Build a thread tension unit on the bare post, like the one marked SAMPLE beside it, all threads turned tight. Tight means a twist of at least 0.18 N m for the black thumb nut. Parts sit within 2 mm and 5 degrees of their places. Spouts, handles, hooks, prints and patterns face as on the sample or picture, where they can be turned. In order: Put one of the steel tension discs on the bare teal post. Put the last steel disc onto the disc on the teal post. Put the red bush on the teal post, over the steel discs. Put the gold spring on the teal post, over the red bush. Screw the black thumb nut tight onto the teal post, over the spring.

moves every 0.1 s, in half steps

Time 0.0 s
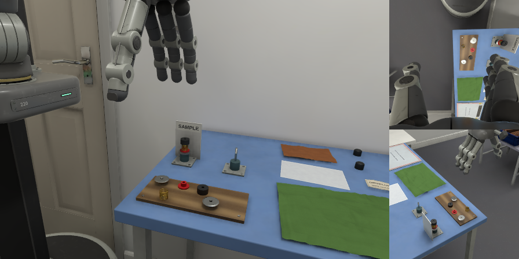C519 R487518353500600500535500593152t500408676i530590678m500590678r470590678e407414399

hold
Ri500503499r500503499
Ri500513494r500513494
Ri500520490r500520490
Ri500528483r500528483
Ri500522485r500522485
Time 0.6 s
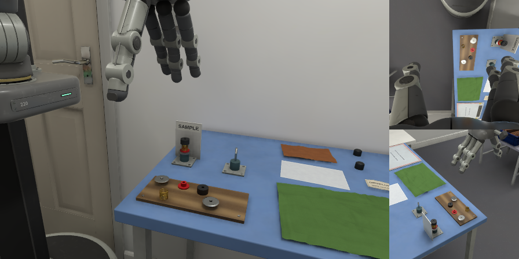C519 R487518353500600500535500593152t500407676i530615665m500590678r470615665e407414399

Ri500512491r500512491
Ri500506495r500506495
Ri500503497r500503497
Rt500501500m500499500
R504504501500506500500t500509500m500491500
R513512503500516500500t500512500m500488500
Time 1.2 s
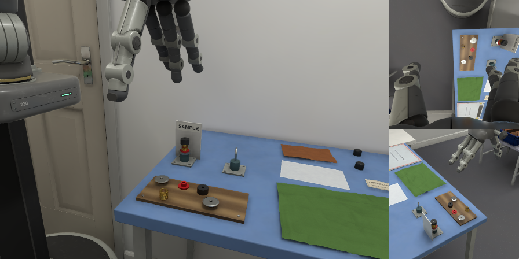C519 R488518353500600500537500593152t500410676i530621660m500587679r470621660e408414399

R524524506500526500500t500511499m500489499
R533532507500530500500t500509499m500490499
R544540508500532500500t500508500m500489500
R553550510500534500500t500507500m500488500
R557560511499534498500t500507500m500488500
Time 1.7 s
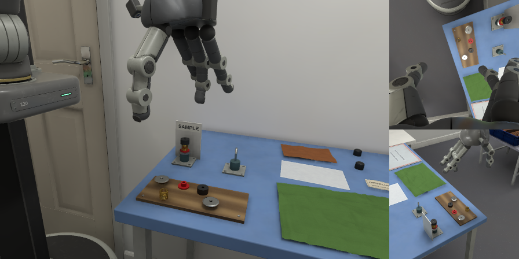C519 R498528355499600501562500578120t500425676i530621660m500568678r470621660e418418395

R557564511499534498500t500507500m500488500
R553566512499536498500t500507500m500488500
R548570509499536498500t500508500m500488500
R540574509499534498500t500509500m500488498
R531576508499532498500t500509500m500488493
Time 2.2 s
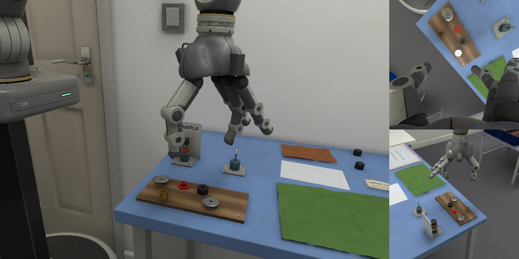C519 R512547358499600501585500553091t500435676i530621660m500550678r470621660e435428392

R521568502499530498500t500510499m500488487
R513558503499526498500t500510500m500487485
R504544501499520498500t500510500m500489489
R500530500499510498500t500509498m500491494
R500516500499504498500t500511491m500498498
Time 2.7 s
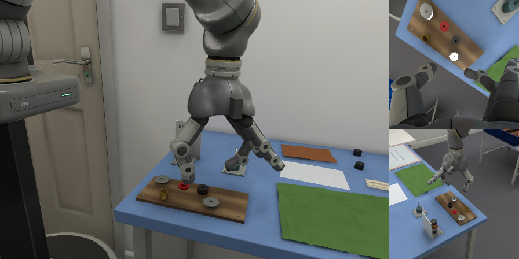C519 R515562358500600500594500533059t500448676i530621660m500531660r470621660e443434391

Rt500512487m500497500
Rt500512484
Rt500512489
Rt500509494
Rt500499504i500503497m500495498r500503497
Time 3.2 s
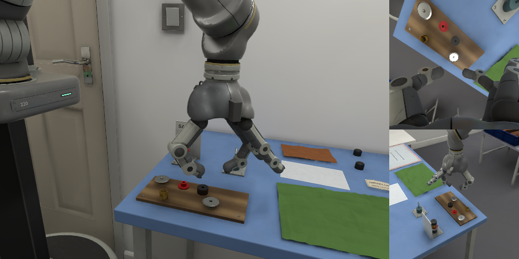C519 R515562358500600500594500533037t500467658i530621660m500528660r470621660e443434391

Rt500503503i500499500m500485493r500499500
Rt500498500i500504496m500501500r500504496
Rt500501497
R500508500t500502497i500505496r500505496
R501522502i500505496r500505496
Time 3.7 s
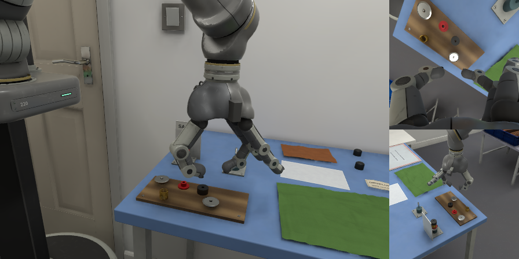C519 R515563359500600500594499533035t500468658i530620661m500527660r470620661e443434391

R501536504i500505496r500505496
R502546506t500501500
R500550506
R499548504
R501540502
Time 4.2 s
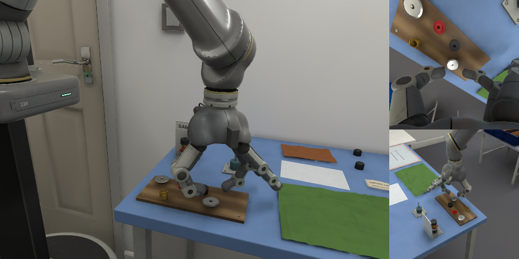C519 R516575360500600500594500533035t500469658i530624657m500528660r470624657e448440389

R500530500t500501500m500499500
R500518500t500505500m500495500
R500508500
Rm500495500
Rt500499500m500495500
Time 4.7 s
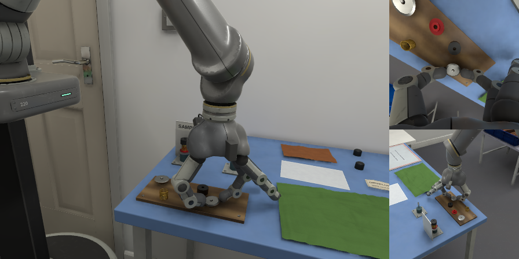C519 R516580360500600500594500533028t500472658i530625657m500523660r470625657e450442388

Rt500500499m500499499
Rt500502498i500497503m500497498r500497503
Rt500505497i500493506m500495497r500493506
R498492501i500493506r500493506
R500478500499500502500t500506498i500492506m500493498r500492506
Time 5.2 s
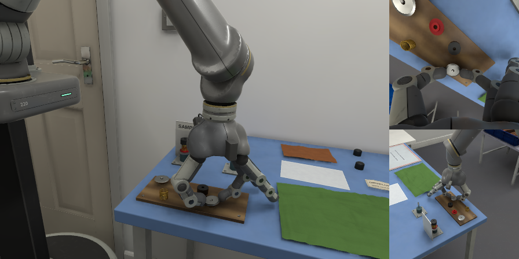C519 R516579360500600500594500533026t500472658i530619662m500522659r470619662e450441388

R505464509i500492506r500492506
R511452524499500502500i500492506r500492506
R522456548499500504500i500492505m500493497r500492505
R533470572500500506500i500492505r500492505
R541480586
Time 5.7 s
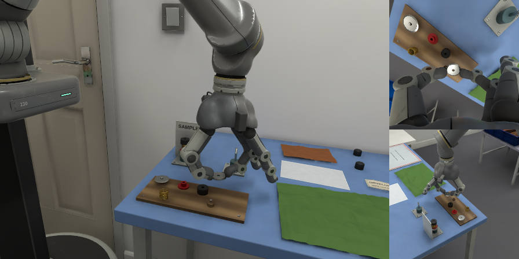C519 R520569370497600499594503533025t500473658i530607670m500521659r470607670e449438396

R541484588499500504500i500493504r500493504
R540482589500500506500
R540484589500500506500
R537486579499500504500i500496502r500496502
R531490566501500504500
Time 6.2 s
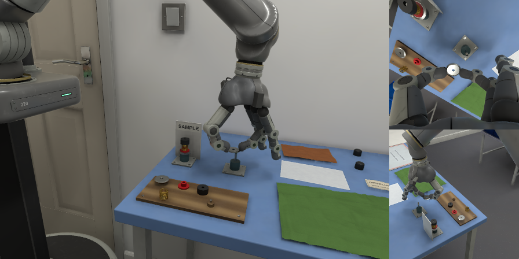C519 R531564394492600498594508533025t500473658i530600674m500521659r470600674e454441407

R522496550501500504500
R514504534
R507506517i500498501r500498501
R502502506
hold
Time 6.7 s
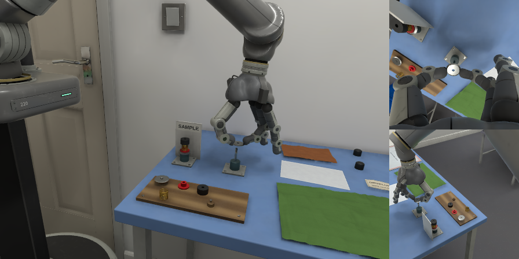C519 R534565402490600499594510533025t500473658i530597676m500521659r470597676e457444411

R500500500
hold
R498502501499500498500
R496506501501500496500
R496508501500500494500
R498510499500500492500
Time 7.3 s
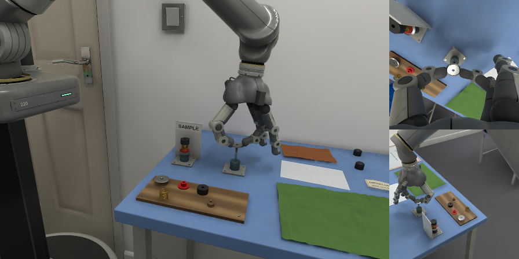C519 R534566402494600499594506533025t500473658i530597676m500521659r470597676e456443410

R498510501500500494500
R498508501501500498500
R500510500
R500512500
R500510500
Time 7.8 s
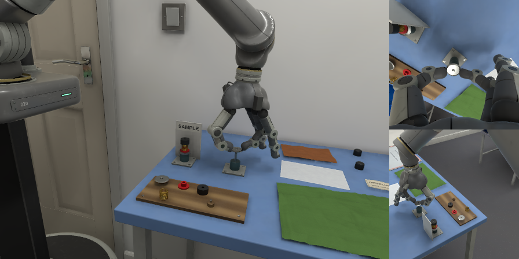C519 R534569402496600499594504533025t500473658i530597676m500521659r470597676e456443410

R500508500
R500510500
R500510500
R500510500
R500510500
